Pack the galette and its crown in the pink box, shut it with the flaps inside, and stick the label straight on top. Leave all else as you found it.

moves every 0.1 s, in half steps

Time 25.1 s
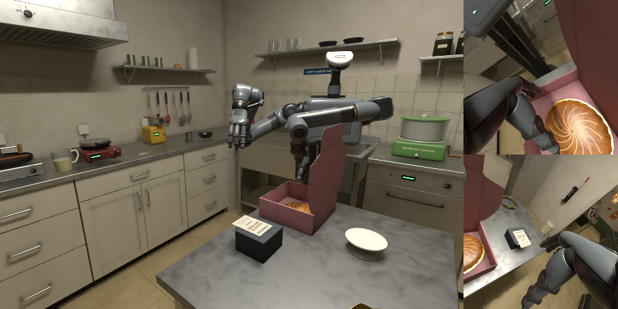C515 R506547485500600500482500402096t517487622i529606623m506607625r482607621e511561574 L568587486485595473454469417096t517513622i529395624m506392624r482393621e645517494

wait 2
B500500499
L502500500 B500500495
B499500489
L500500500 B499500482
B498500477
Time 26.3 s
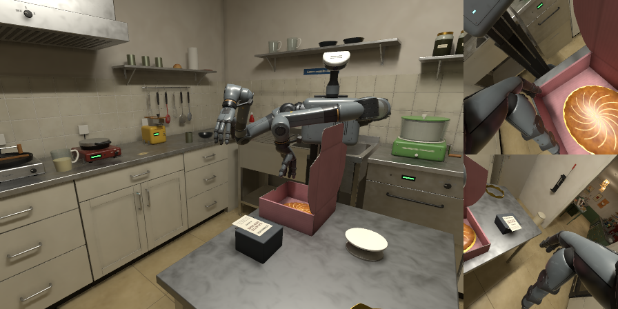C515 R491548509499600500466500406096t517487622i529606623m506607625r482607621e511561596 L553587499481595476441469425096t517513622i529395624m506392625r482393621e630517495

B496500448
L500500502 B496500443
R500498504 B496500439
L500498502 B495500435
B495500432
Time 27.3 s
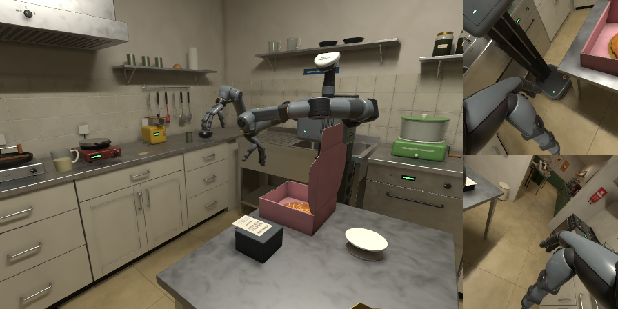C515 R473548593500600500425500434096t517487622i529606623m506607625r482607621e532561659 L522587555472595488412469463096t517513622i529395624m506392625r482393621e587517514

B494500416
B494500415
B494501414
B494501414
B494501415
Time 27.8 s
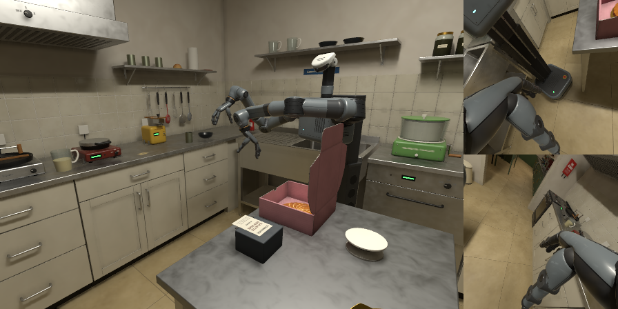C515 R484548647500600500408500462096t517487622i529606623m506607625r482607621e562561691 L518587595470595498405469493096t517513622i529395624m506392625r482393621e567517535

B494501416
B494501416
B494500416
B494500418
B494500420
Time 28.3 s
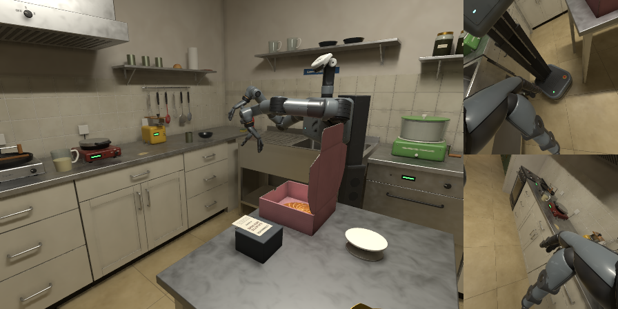C515 R511548694500600500400500493096t517487622i529606623m506607625r482607621e599561711 L528587634470595507408469523096t517513622i529395624m506392625r482393621e555517562

B494500422
B494500424
B495500428
B495500431
B495500435
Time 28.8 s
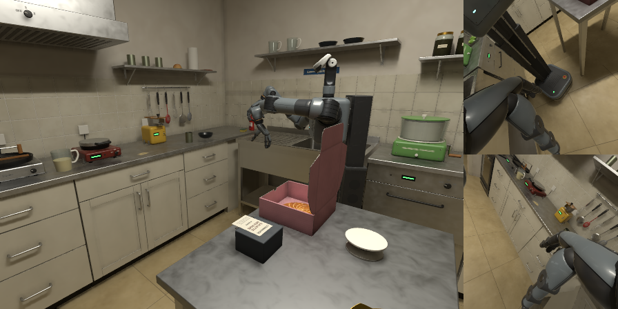C515 R547547727500600500402500521096t517487622i529606623m506607625r482607621e636561719 L546587665474595515418469548096t517513622i529395624m506392625r482393621e552517588

B496500439
B496500443
B496500447
B496500451
B497500457
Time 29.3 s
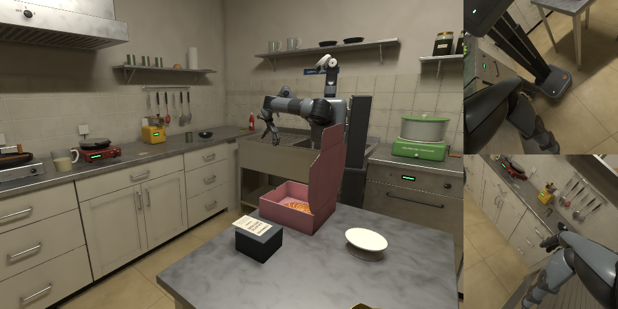C515 R580547745500600500409500541096t517487622i529606623m506607625r482607621e665561718 L565587684477595521430469565096t517513622i529395624m506392625r482393621e554517608

R498500498 L498500498 B497500462
R496500498 B497500467
B498500472
B499500478
B499500483
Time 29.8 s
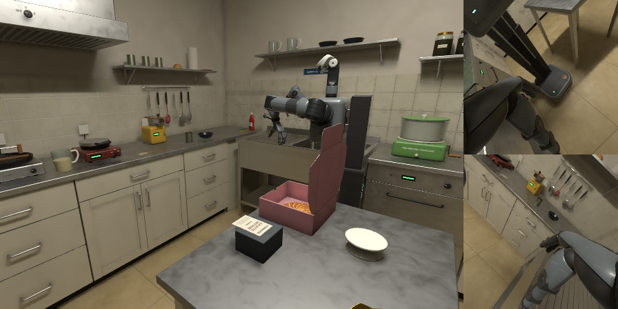C515 R599547751500600500415500552096t517487622i529606623m506607625r482607621e680561714 L577587693480595523439469573096t517513622i529395624m506392625r482393621e557517618

R496500500 L496500498 B499500489
B499500494
B500500500
B504500505
B508500511
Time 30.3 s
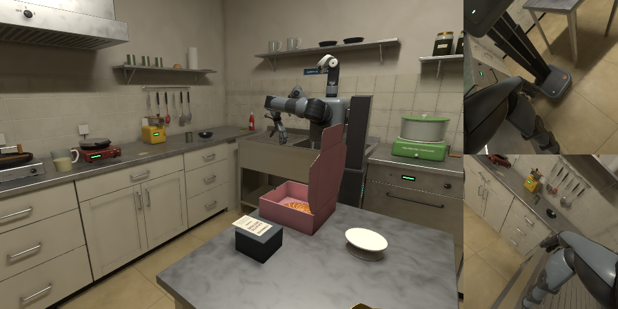C515 R602547752500600501416500554096t517487622i529606623m506607625r482607621e682561714 L579587694480595524440469574096t517513622i529395624m506392625r482393621e557517620

B513500517
B517500523
R494500499 B521501528
R496500498 B525501533
B529501536
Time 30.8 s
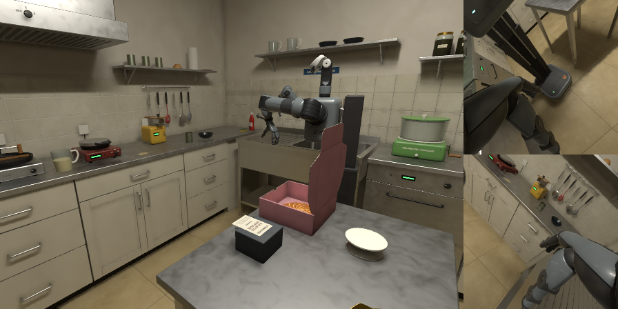C515 R579547752500600500411500546096t517487622i529606623m506607625r482607621e663561721 L562587692478595522434469568096t517513622i529395624m506392625r482393621e547517617

B533501540
L498500500 B537502546
R494500499 L496500500 B540502550
R494500497500498500500 B544502554
L496500498 B548503557
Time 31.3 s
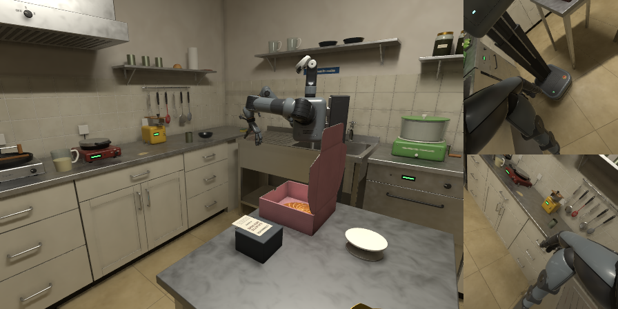C515 R534547747500600500404500529096t517487622i529606623m506607625r482607621e622561732 L527587685475595518423469556096t517513622i529395624m506392625r482393621e526517608

L498500498500498500500 B551503562
B552503564
B555504567
B559504572
B560504572
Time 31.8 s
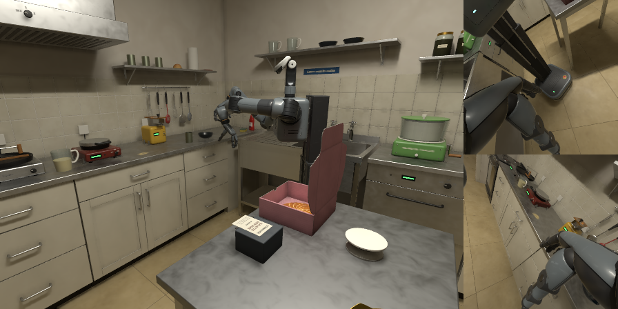C515 R471548726500600500400500503096t517487622i529606623m506607625r482607621e560561733 L481587664471595510411469533096t517513622i529395624m506392625r482393621e499517589

B563505574
R500498496 B565505578
R499498494 B566505578
B566505579
B567506581
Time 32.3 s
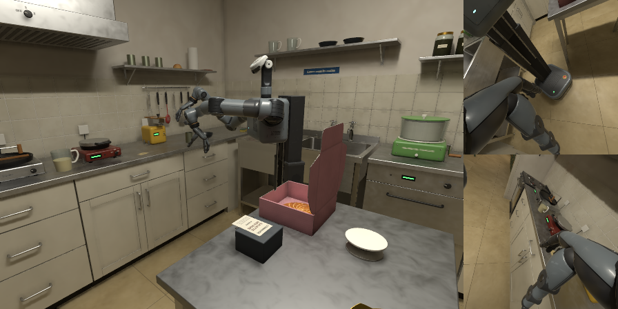C515 R407548681500600500404500473096t517487622i529606623m506607625r482607621e490561715 L434587625470595501405470505096t517513622i529395624m506392625r482393621e475517559

L504498496 B569506583
B569506582
B570506582
B569506582
B569506582
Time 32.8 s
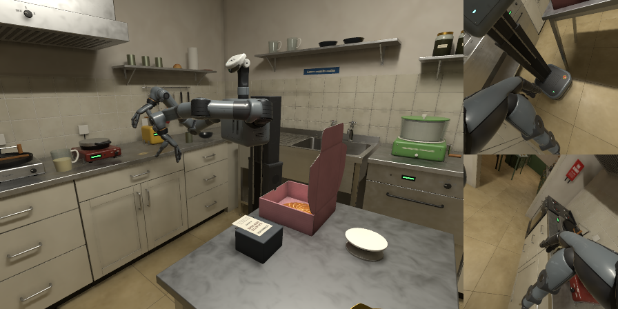C515 R356548614500600500417500444096t517487622i529606623m506607625r482607621e424561672 L401587569471595491408470474096t517513622i529395624m506392625r482393621e460517520

B569506582
B568506581
B566506579
B564506576
R506496503500500500500 B563505574
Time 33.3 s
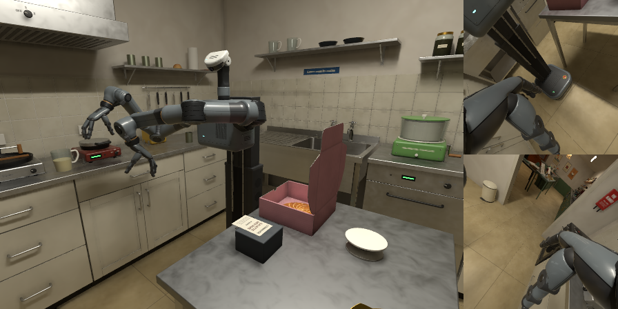C515 R331548535500600500440500420096t517487622i529606623m506607625r482607621e377561613 L387587507475595483421470446096t517513622i529395624m506392625r482393621e459517480

B561505572
B558505569
B557505567
L502498500 B555504562
B552504557
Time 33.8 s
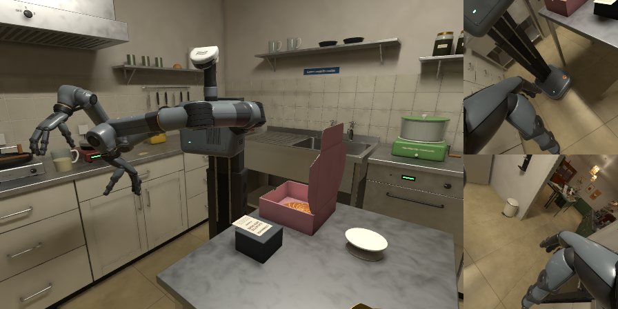C515 R330548463500600500464500407096t517487622i529606623m506607625r482607621e352561550 L392587452481595476440470426096t517513622i529395624m506392625r482393621e469517446

B548503554
R502498504 B545503550
B542503546
B538502541
B535502535
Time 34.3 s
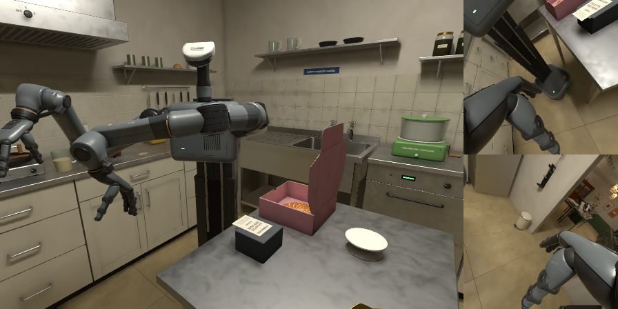C515 R343548410500600500485500401096t517487622i529606623m506607625r482607621e346561500 L406587412486595473457470415096t517513622i529395624m506392625r482393621e482517422

L500498504 B531501531
R499498506 B526501526
B523501522
L500498504 B519500518
R500498504 B515500513
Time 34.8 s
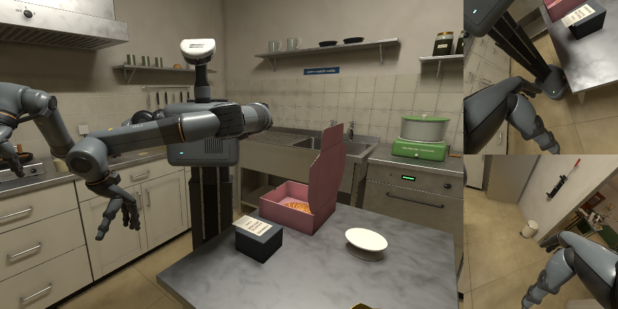C515 R355547382500600500497500400096t517487622i529606623m506607625r482607621e348561471 L417587391489595471467469411096t517513622i529395624m506392625r482393621e491517410

R498500502500502500500 L498500502500502500500 B511500509
B506500507
R500498504 B502500505
B500500507
L502498504 B498500516
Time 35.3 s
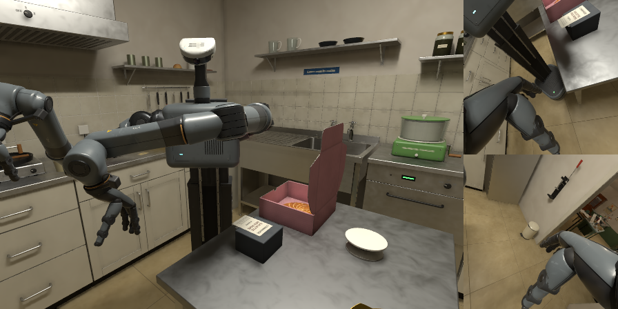C515 R357548377500600500498500400096t517487622i529606623m506607625r482607621e348561465 L418587387490595471468470410096t517513622i529395624m506392625r482393621e493517407

B497500527
R504500498 L504500496 B496500538
B496500546
R504498498 B494500554
B493500559
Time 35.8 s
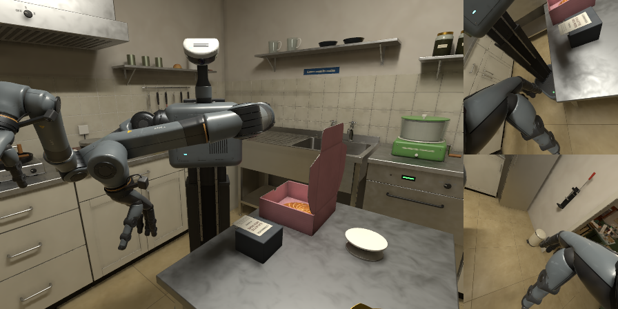C515 R376548364500600500512500401096t517487622i529606623m506607625r482607621e354561451 L435587383494595470481470407096t517513622i529395624m506392625r482393621e506517414

R502498502 B493500565
R502500502500498500500 L502500502500498500500 B492500572
L504500500 B492500576
B491499581
R502498500 B491499583
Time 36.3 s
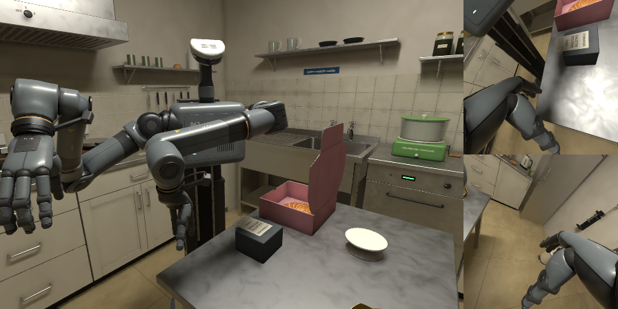C515 R414548349500600500539500408096t517487622i529606623m506607625r482607621e370561427 L466587383502595470507470405096t517513622i529395624m506392625r482393621e526517431

B491499583
B491499582
B491499579
B491500577
B492500572
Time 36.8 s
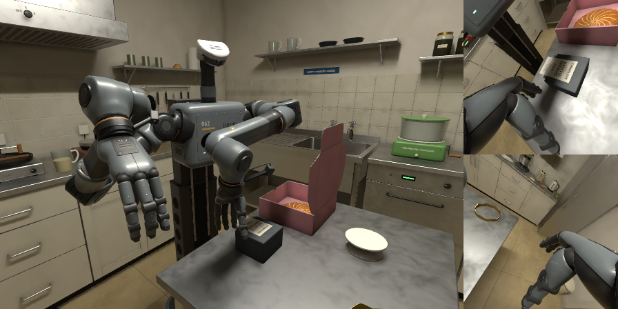C515 R460547344500600500564500423096t517487622i529606623m506607625r482607621e395561406 L500587393511595472535470411096t517513622i529395624m506392625r482393621e543517456

B492500566
B493500560
B494500552
R498500500 L498500500 B495500543
B496500533
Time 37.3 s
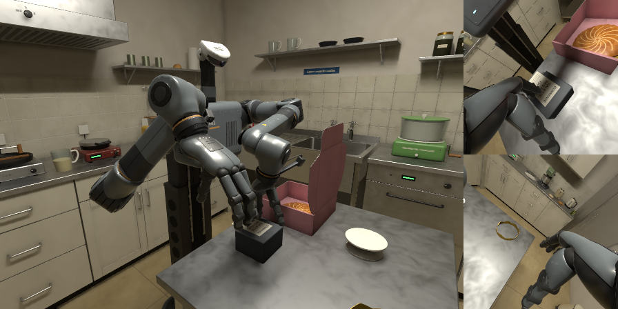C515 R493547350499600500579500439096t517487622i529606623m506607625r482607621e416561396 L521587406517595475553470421096t517513622i529395624m506392625r482393621e550517477

R496500500 B497500524
L498500498 B498500513
R496500500 L496500498500502500500
hold
hold
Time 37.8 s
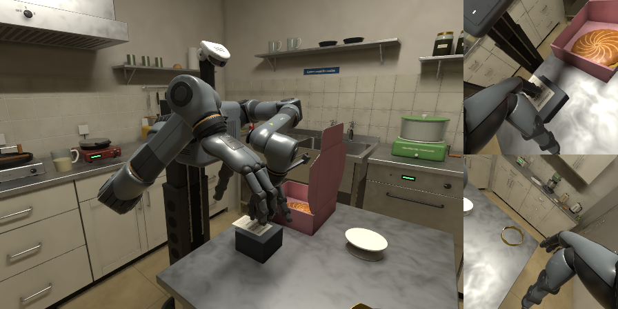C515 R499547352500600500582500443096t517487622i529606623m506607625r482607621e421561394 L525587409518595475556470423096t517513622i529395624m506392625r482393621e550517482

R500500500500502500500
hold
hold
R519522494502488500500t500503501i500497501m500496500r500496500 L490474499492484499500t500496501i500504501m500504500r500504500
R540548486506476501500t500509502i499491501m500491500r501491500 L478446496484466499500t500491502i499509501m500510500r501510500
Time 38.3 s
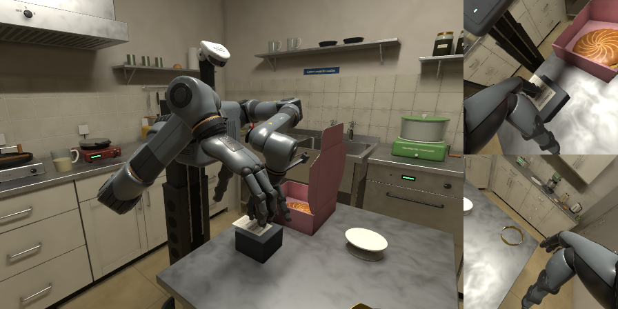C515 R500549351499600501583501445096t517488622i529605624m506606625r482606621e421561394 L524585409519595474560468426096t517512622i529397625m506393625r482394621e551516482

R556568481508470499500t500511501i499489501m500488500r501488500 L474424496478452498500t500489501i499510500m500511499r501511500e527446529
R566580480506468499500t500511501i499488500m500488500r501488500 L474414496476442498500t500487501i499508499m500511500r501511499e525436534
R572586483504468498500t500511500i499489500m500488500r501488500 L483412492474440502500t500488500i499508499m500512500r501511500e525438538
R574586485502470498500t500511500i499489500m500488500r501488500 L495418491473440508500t500488500i499511500m500512500r501511500e526448543
R574584487500472496500t500511500i499489500m500488500r501488500 L507424493475440512500t500489500i499511500m500512500r501512500e526454547
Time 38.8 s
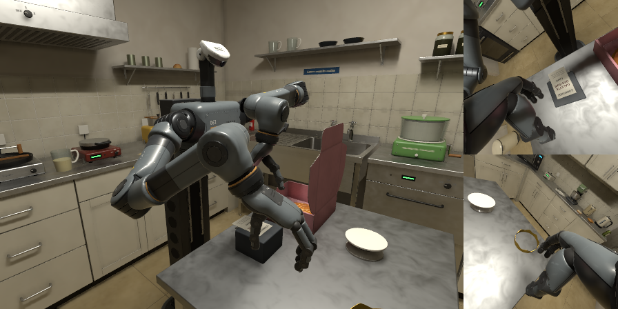C515 R518571346498600507596504471064t517506624i527586625m506586625r484586621e431564393 L519562406535588468587457475063t517493624i527414625m506413625r484413621e559500492

R575584489500474496500t500510500i499490500m500489500r501490500 L515424491475440514500t500497500i500501500m500501500r501506500e524456548
R577580491498476498500t500509500i500495500m500495500r500495500 L523428492475442514500t500493500i500503500m500501500r500504500e521458550
R581578492496476498500t500502500i500497500m500497500r500497500 L531430493474442516500t500498500m500503500r500502500e521460554
R583574490492476495500t500502500r500499500 L543434496474444522500t500499500i500502500m500502500e522466560
R579568491490476497500i500497500m500498500 L548440499476448524500t500495500i500505500m500504500
